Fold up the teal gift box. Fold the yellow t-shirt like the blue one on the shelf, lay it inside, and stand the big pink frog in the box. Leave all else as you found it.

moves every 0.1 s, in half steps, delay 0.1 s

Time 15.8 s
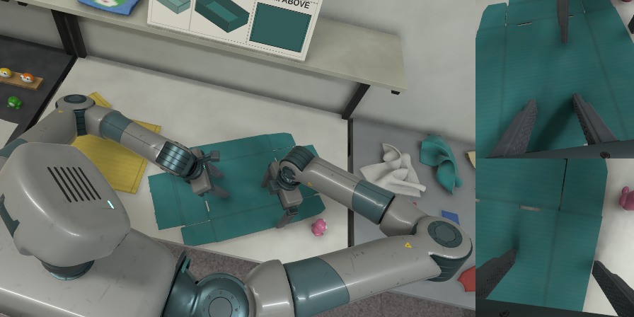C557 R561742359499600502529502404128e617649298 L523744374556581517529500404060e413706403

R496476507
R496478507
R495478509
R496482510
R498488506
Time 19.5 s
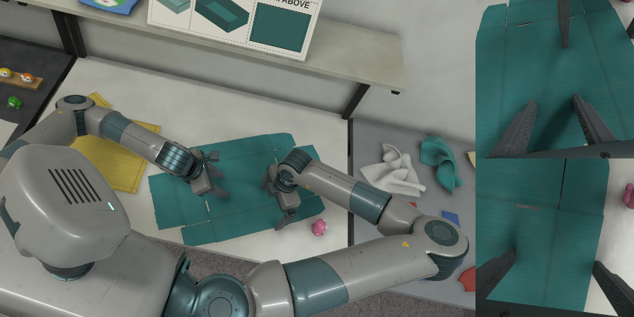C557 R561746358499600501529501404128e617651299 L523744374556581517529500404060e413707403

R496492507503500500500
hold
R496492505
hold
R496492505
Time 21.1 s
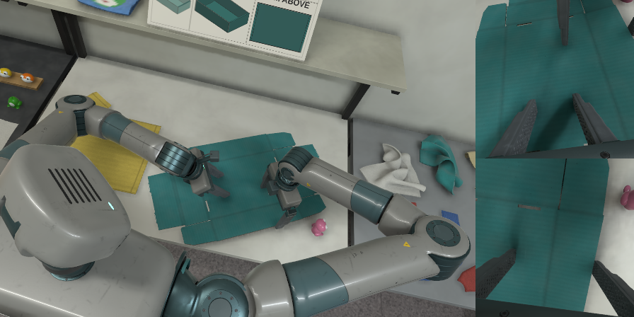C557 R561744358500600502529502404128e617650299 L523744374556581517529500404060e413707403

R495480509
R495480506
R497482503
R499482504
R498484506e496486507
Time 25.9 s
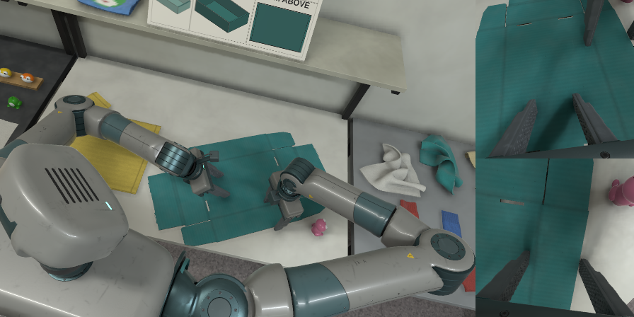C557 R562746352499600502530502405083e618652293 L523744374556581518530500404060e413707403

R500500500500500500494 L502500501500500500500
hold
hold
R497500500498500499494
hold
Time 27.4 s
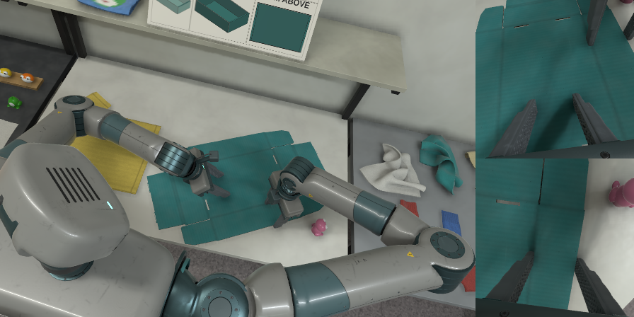C557 R562746352500600502530502405069e618652293 L523744375557581518529500404060e412707403

R497512500491498498500
R497512500491498498500
R497512500491498498500
R497512500491498498500
R497512500491498498500
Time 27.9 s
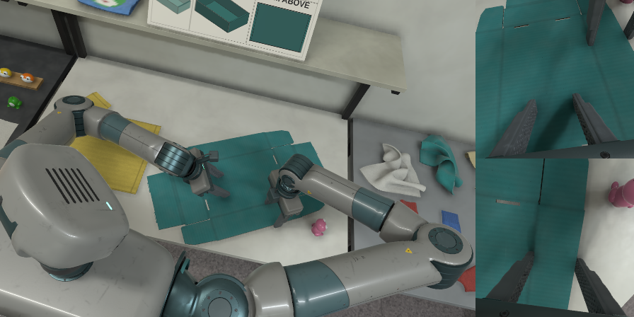C557 R562746352501600499530499405069e618652296 L523744375557580518529500404060e412707403

R497510500491498498500
R497510500491498498500
R497510500490498496500
R497510500489498498500
R497510500487500497500
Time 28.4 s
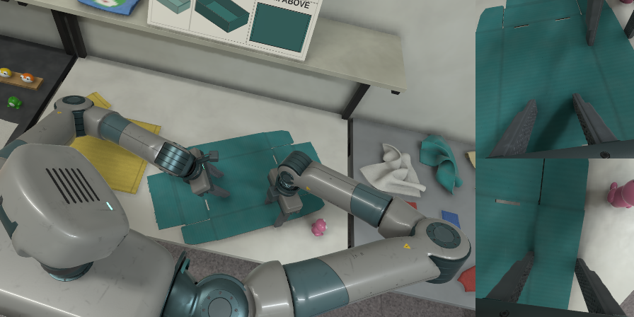C557 R562746352502600496530495405069e617651298 L523744375557580518529500404060e412707403

R497508500484500497500
R496508502483500496500
R496506502481500494500
R496506502481498494500
R496506502481500494500
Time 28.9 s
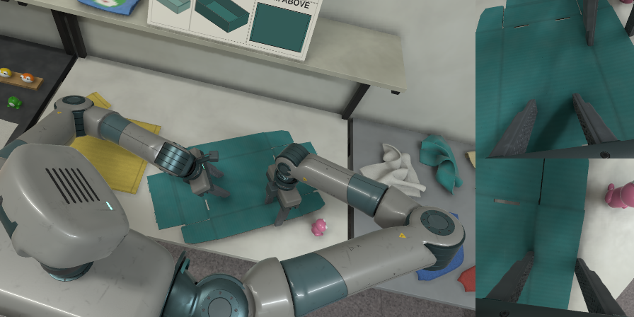C557 R562745353504599487530487406069e615649304 L523744375557580518529500404060e412707403

R496506502481500494500
R496506502481500494500
R496506502483500496500
R496506502484500497500
R496508502487500497500
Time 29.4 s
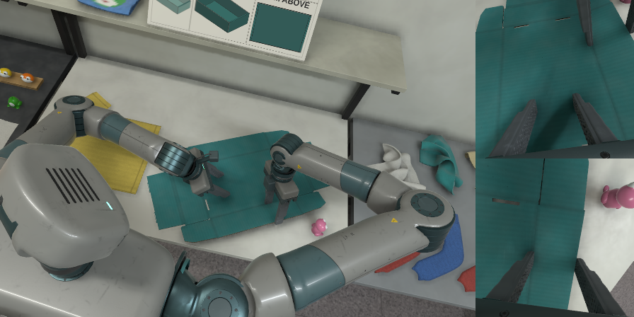C557 R562744353508597477529475408069e612648312 L523744375557580518529500404060e412707403

hold
R497510500491500498500
Re491496519
hold
hold
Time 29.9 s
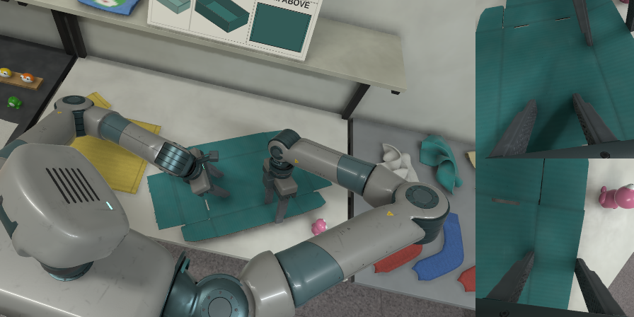C557 R562743353510596472529470409069e611647316 L523744375557580518529500404060e412707403

hold
R497510500496500499497
R496510502493500499500
R496510502490500496500
R496508502487500497500
R496508502483500496500
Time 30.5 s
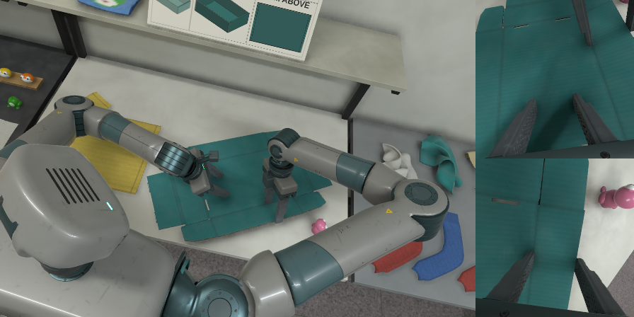C557 R562743353510595471529469409069e610646317 L523744375557580518529500404060e412707403

R495506503481500494500
R496506505478500494500
R496506505477500493500
R496506505477500493500
R495506506477500493500
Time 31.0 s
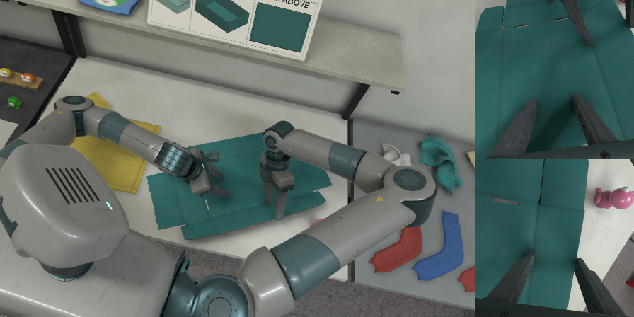C557 R562742354513591460527458414068e606646325 L523744375557580518529500404060e412707403

R495506506477500493500
R495506506477500493500
R495508506477500493500
R495508506477500493500
R495508506477500493500
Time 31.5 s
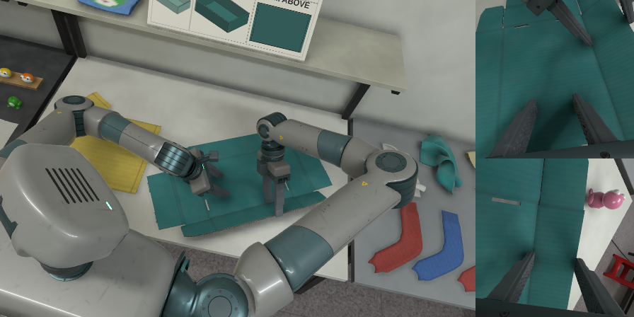C557 R562740354518582446525443422068e600646334 L523744375557580518529500404060e412707403

R495508506478500494500
R495510506480500493500
R495510506481500494500
R495512506484498494497
R496512505487500497496
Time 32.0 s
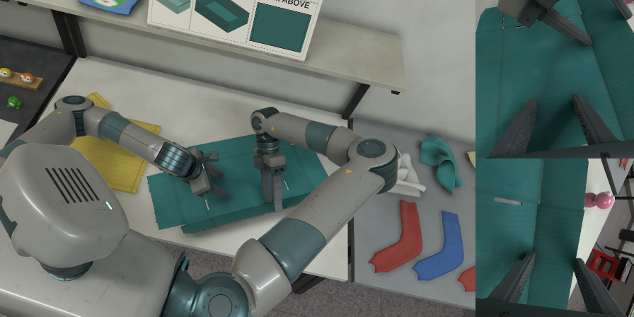C557 R561738356522571433522430432067e593649343 L523744375557580518529500404060e412707403

R495514503491500498509
hold
R496516502
hold
hold
hold
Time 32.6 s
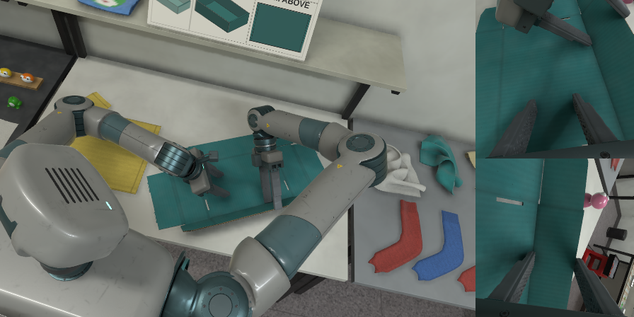C557 R561738356523566428520425437066e590650347 L523744375557580518529500404060e412707403

hold
R497510500
R497506497
R498500496503500503500
R498494493503500503500
R499488492506500502500
R499484489510500504500e514478481
R501482490519500506500
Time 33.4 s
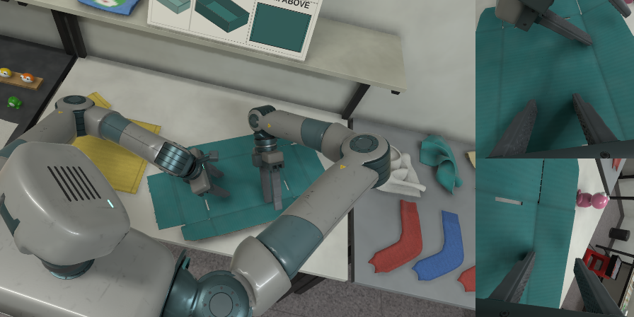C557 R561737356523568430521426436066e591649345 L523744375557580517529500404060e413707403

R501484490525500508500
R502486491532500512500
R502488489536500513500
R504488490539500513500
R502486489539500513500
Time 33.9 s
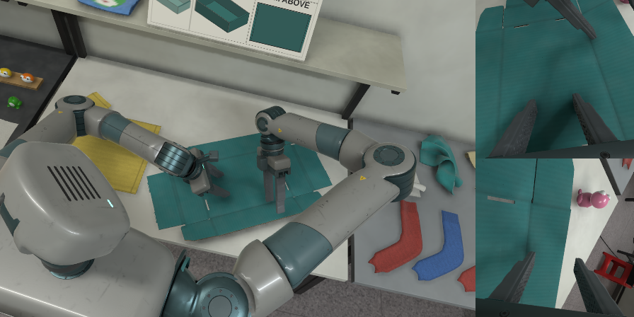C557 R562734354518581444525441423066e600643333 L523744375557581518529500404060e413707403

R502488489539500513500
R501490490539500513500
R501496490541500514500
R502498491541500514500e541512398
R502500491541500514500e538514393
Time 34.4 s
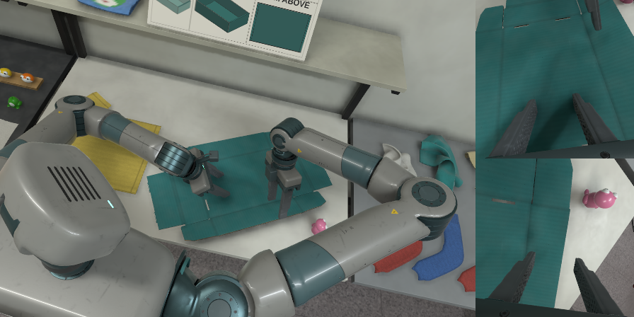C557 R562732352510595471530469410066e611642313 L523744375557581518529500404060e413707403

R499500492539502513500e535522393
R499500492538502512500
R499500492535500512500
R501500493527500508500
R500500494519500506500
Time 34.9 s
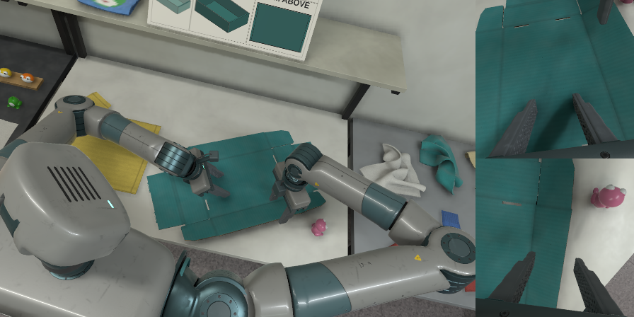C557 R563733350500600499531499405066e618647289 L523744375557581518529500404060e412707403

hold
R498500499504500501500
hold
hold
hold
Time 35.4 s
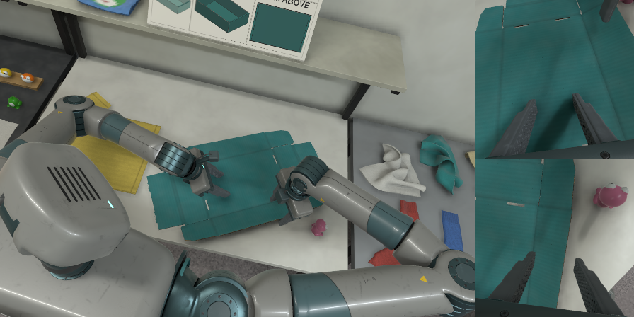C557 R563733349498600508531509405066e620650281 L523744375557581518529500404060e412707403

hold
hold
R498500499
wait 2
R497508503
R496518505502500501500 L498512499
R493532508504500501500
R491540511506500502500
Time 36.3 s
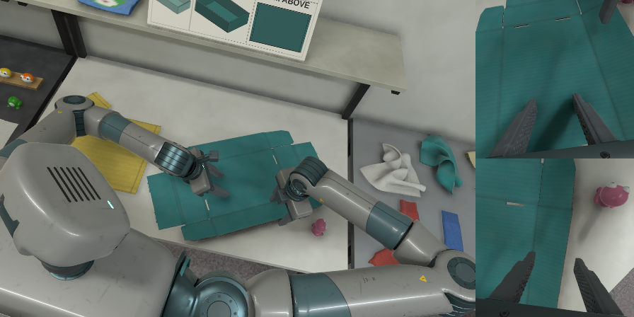C557 R563734350498600508531509405066e620650282 L523744375557581518529500404060e412707403

R491544513507500501500
R490540515506500502500
R491526516504500501500
R490510518e500496518
R491492519e497490521
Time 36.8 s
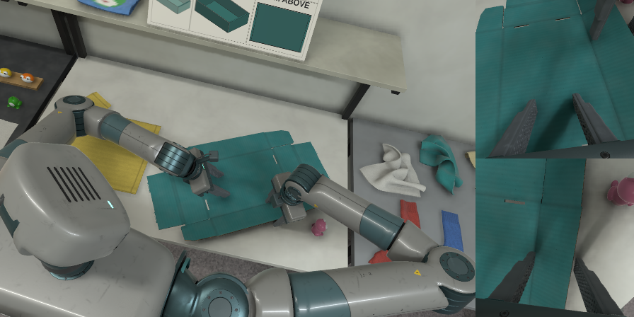C557 R561743352496599512530513406066e620654285 L523744375557580518529500404060e412707403

R491480519e498486517
R492472522e497484519
R490472526e496482523
R489472528
R488476529
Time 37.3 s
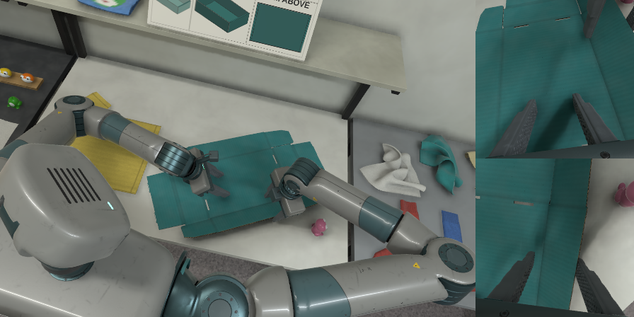C557 R560740356496599512531512406067e619651289 L523744375557581518530500405060e412707403

R487480531
R487484534500500500500
R485488535494500498500
R486490538490500496500
R486490541486502495500
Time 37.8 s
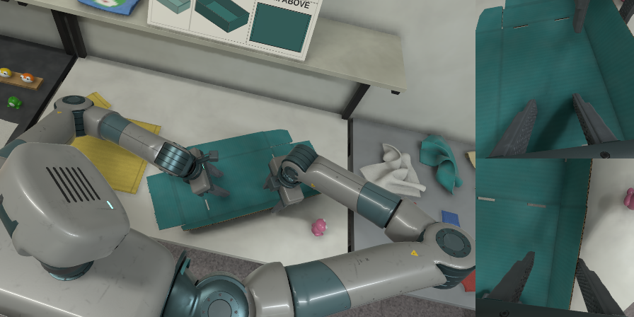C557 R558735361497599510531510406067e617647296 L523744375557580518530500405060e412707402

R487492539486502495500
R487494536490500496500
R488496532494500498500
R489498530e481490540
R489498530
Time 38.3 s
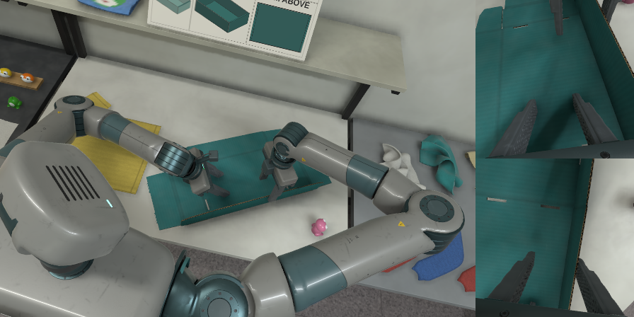C557 R556734369500600500531500405067e612644310 L523744375557580518530500405060e412707402

R489498530
R489498530
R491498529
R490496526
R491496519
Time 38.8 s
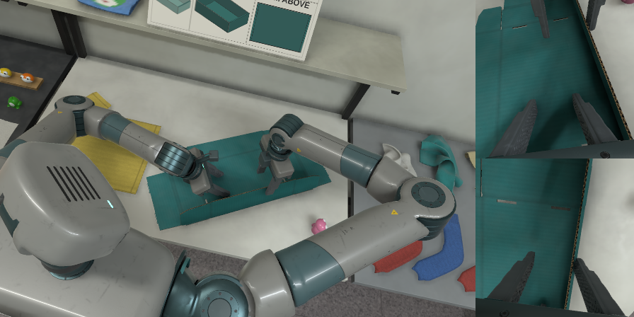C557 R554734374500600499531499405067e610642316 L523744375557580518530500405059e412707402

hold
hold
R499496502
R501494496
R503492487
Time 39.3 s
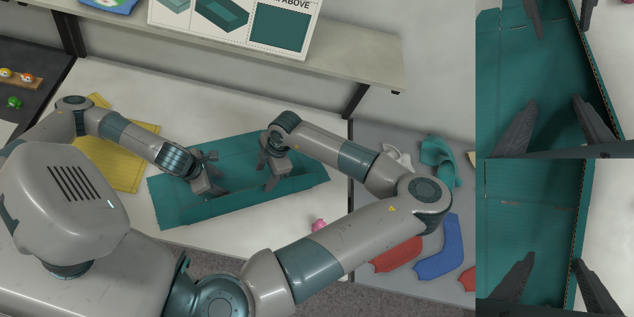C557 R553734376500600499531499405067e609642317 L523744375557580518530500405059e412707402

R507490477
R508488470
R509484465
R509478465
R507468474
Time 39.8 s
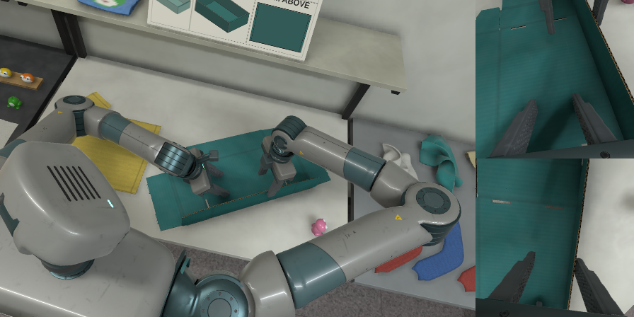C557 R555732371500600500531500405066e611642312 L523744375557580518530500405059e412707402

R503458484
R499458492e498478490
R498464496
hold
R500490497
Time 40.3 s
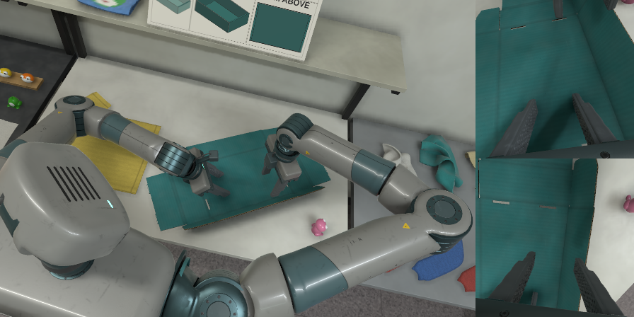C557 R556725368500600500531500405066e612639307 L523744375557580518530500405059e412707402

hold
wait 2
R499500492
R501502480500498500500 L500510497499500502500
R505506464500494500500 L500508500
R508510454500492500500 L499506502499498504500
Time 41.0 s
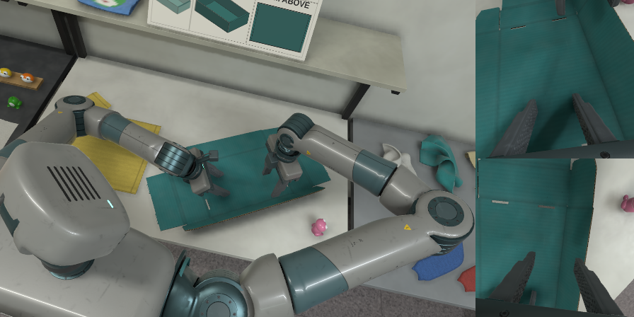C557 R556725367500600500531500405066e613639306 L523744375557580518530500405059e413707403

R507520458 L500504503499496504500
R504530471 L500502506500494503500
R501538487498498499500 L502500507499494502500
R498540496 L501500508499494502500
R497536500 L499498507
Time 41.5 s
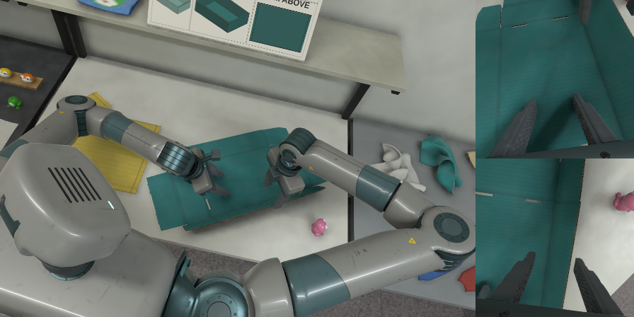C557 R558729360500600500535500406066e615643300 L524744375555582519532500405060e414707403

R497528500e498508511 L500498503500496500500
R497516500
hold
L498498499
hold
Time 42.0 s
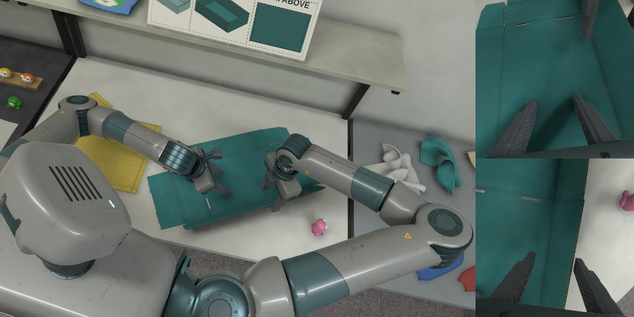C557 R558735360500600499535499406066e615645302 L524744377554582520535500406060e415707402

hold
hold
hold
R496498499
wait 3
L498498499500500500460
L498498499500500500460
L498498499500500500460
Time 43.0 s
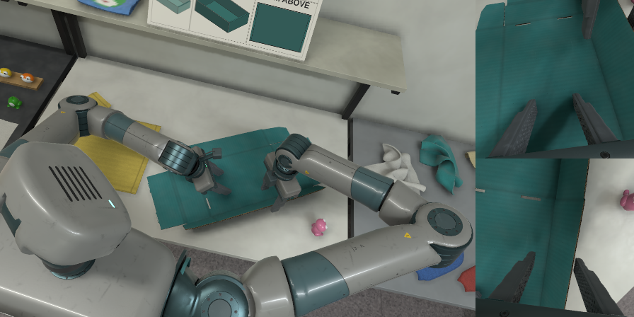C557 R558735360500600500535499406066e615644303 L524744377554582520535500406056e415707402

L498498499500500500475
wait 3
L498500499
L498502499
R496498502 L498506499
R495496506 L496508499
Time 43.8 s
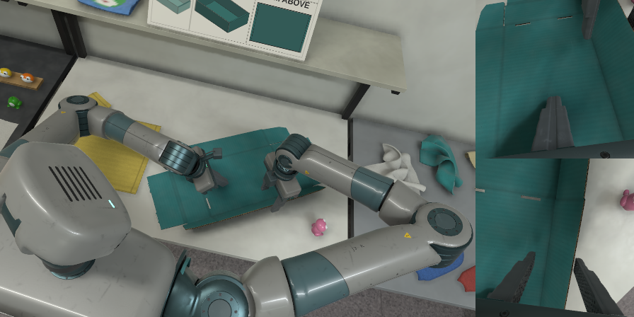C557 R558735360500600500535499406066e615644303 L524744377554582520535500406000e415707402

R494496510 L496510499
R494496513 L496512499
R491494516 L496514499
R490490521
R490488523
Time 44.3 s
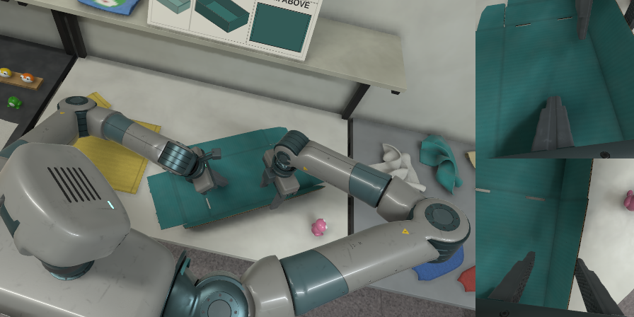C557 R557735362500600499535499406066e614644305 L524744377555581520535500406000e414707402

R490488523
R489488525
R489488525
R489488528
R489488528
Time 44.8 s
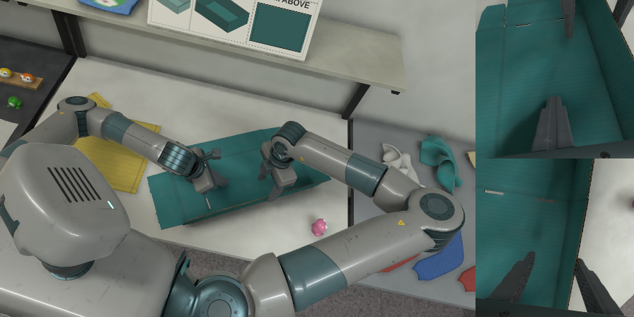C557 R555732368500600499535499406066e612642310 L524744377555581520535500406000e414707402

R488490529
R488494529
R488498529
R488502529e485492529
R487506531e487498531
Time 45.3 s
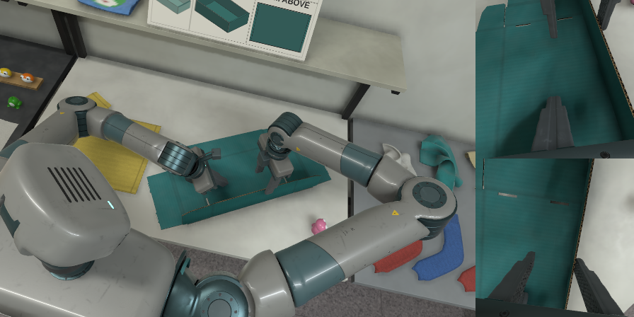C557 R553732373500600499535499406066e610642315 L524744377555581520535500406000e414707402

R488508529e486498528
R488510526
R490508521
R492506515
hold
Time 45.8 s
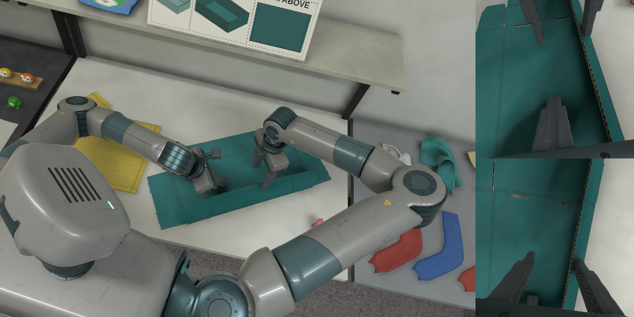C557 R551734378501600499535499406067e607641321 L524744377555581520535500406000e414707402

hold
hold
hold
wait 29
R496502505
R495506509
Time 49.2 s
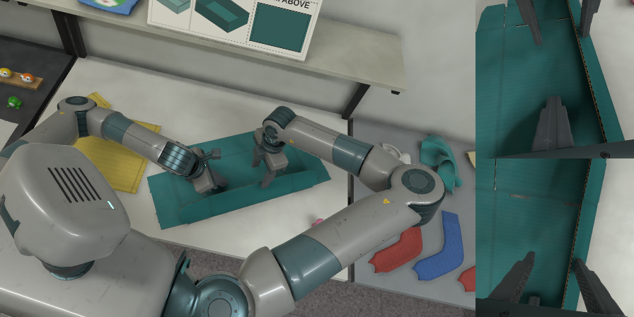C557 R550734379501600499535499406067e606641322 L524744377555581520535500406000e414707402

R492510515
R493514518
R493516518
R493518518
R493522518
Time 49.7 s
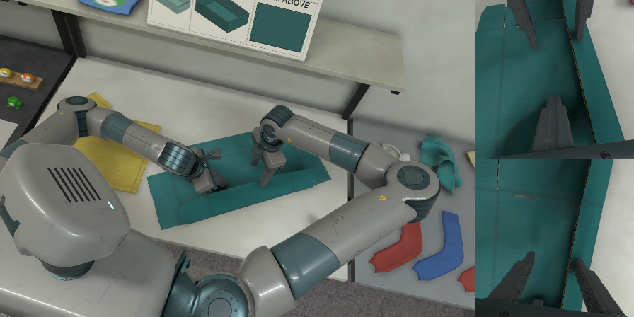C557 R550736381501600499535498406067e605642324 L524744377555581520535500406000e414707402

R493526518
R494528516
R492528515506500502506
R494526513
hold
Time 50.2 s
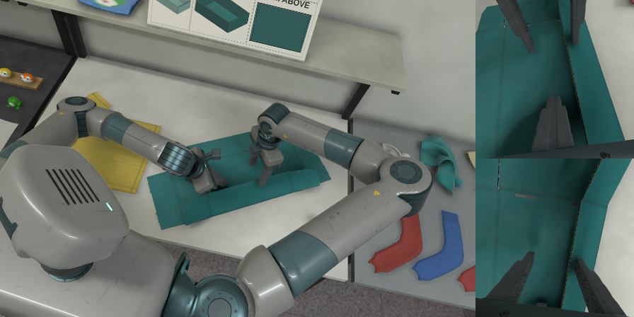C557 R549738383502600496535496406069e603643328 L524744377555581521535500406000e414707402

hold
hold
hold
hold
hold
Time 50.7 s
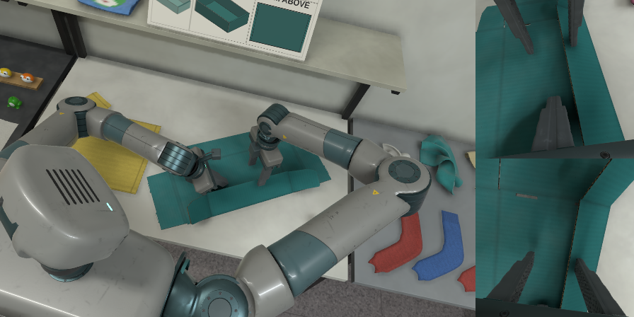C557 R549739384502600497535496406068e603644328 L524744377555581521535500406000e414707402

hold
hold
hold
R497500503
R498488499
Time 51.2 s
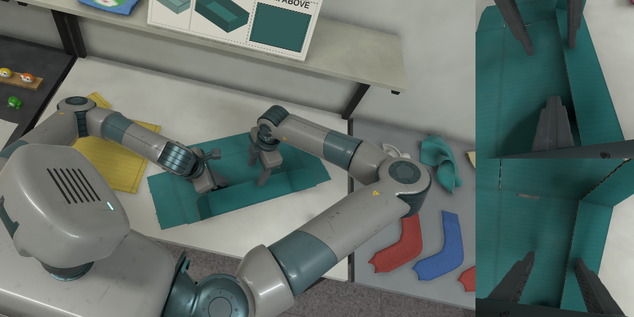C557 R549740384501600498535498406067e604645328 L524744377555581520535500406000e414707402

R502474489
R507464477
R512460465
R514462457e520480456 L497514497500500503500
R516466451
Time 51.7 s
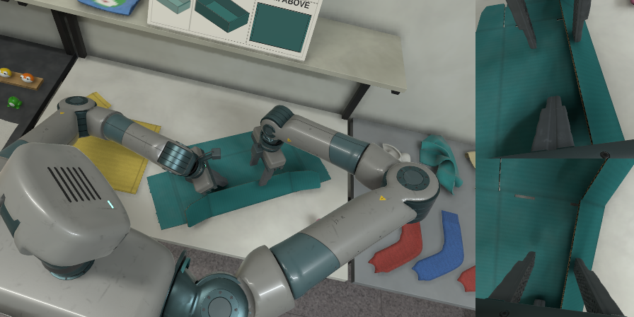C557 R550735381500600500535500406065e606643323 L524744377555581520535500406000e414707402

R516470451
R512480465
R506488481
hold
hold
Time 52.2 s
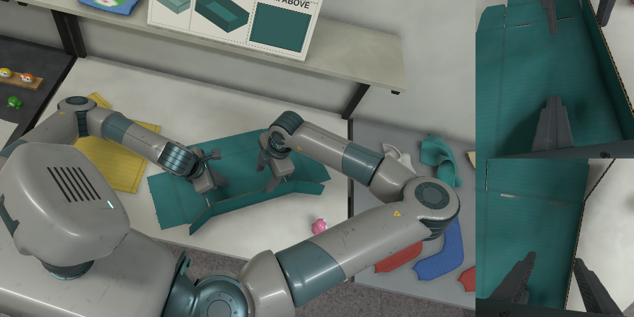C557 R553730373500600500535500406065e610640314 L524744377555581521535500406000e414707402

L498498499500500500500
hold
hold
hold
hold
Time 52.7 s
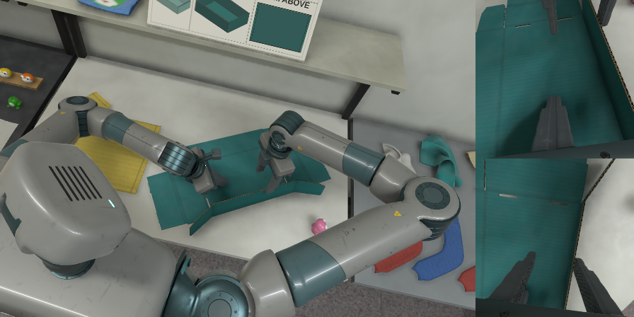C557 R553730373500600500535500406065e610640314 L524744377555581521535500406000e414707402

hold
hold
hold
hold
hold
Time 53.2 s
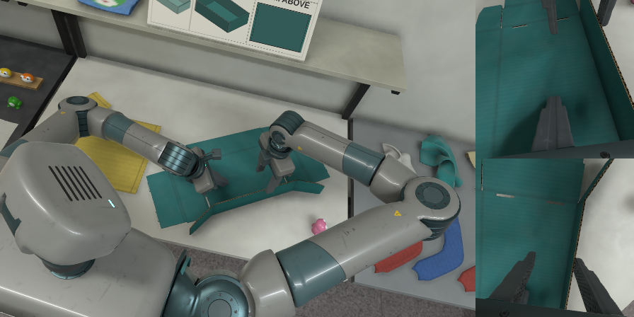C557 R553730373500600500535500406065e610640314 L524744377555581521535500406000e414707402

hold
R500490500500500500515 L497502500
R503478500
R504460511 L497506500
R500450524503498500500 L498508499
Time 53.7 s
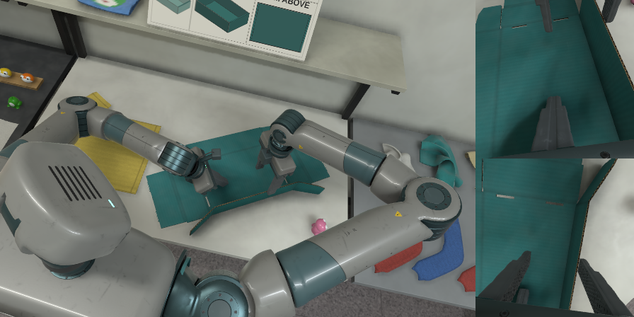C557 R553728373500600500535500406080e610640314 L524744377555581521535500406000e414707402

R487462555 L498508496
R473484580500498500500 L501510493
R464508590e451492590 L503510484
R463522588e451502587 L506510478
R467530577 L508510473
